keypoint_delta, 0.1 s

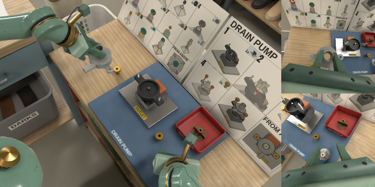R 110 742 220, 9 83 56, 99 0 -17, 54. L -121 647 527, 54 80 26, 44 -1 -90, 30. Base. Camera 831, 1 87 50, 100 -2 0

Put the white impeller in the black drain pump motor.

R473504480499504495499504495 L500500500496500509504500491 B500500500
